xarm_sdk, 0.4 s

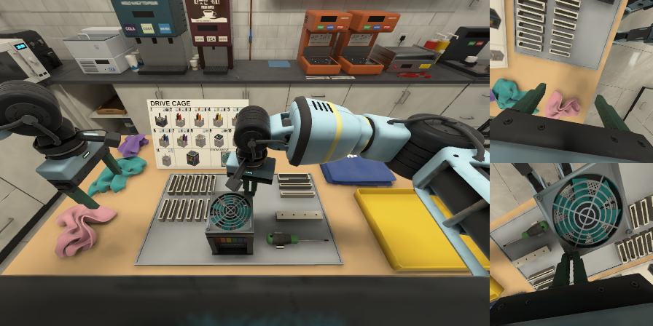R 393 -14 186, 0 0 -100, 21 98 0, 8. L 366 347 244, 0 1 -100, -100 1 0, 93. Base. Head 0 46. Camera 115 0 587, 69 0 -72, 0 -100 0
right.set_servo_cartesian([393.2, -14.2, 186.3, 179.9, 0.0, 167.6])
right.set_gripper_position(61)
left.set_servo_cartesian([366.2, 347.1, 244.4, 179.8, 0.5, -90.5])
left.set_gripper_position(719)
base.move(0.0, 0.0, 0.0)
head.move(0.1, 46.0)

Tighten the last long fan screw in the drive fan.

right.set_servo_cartesian([393.0, -13.5, 185.2, 179.8, 0.0, 115.5])
right.set_gripper_position(0)
left.set_servo_cartesian([366.3, 347.2, 244.5, 179.8, 0.5, -90.5])
head.move(0.2, 46.0)
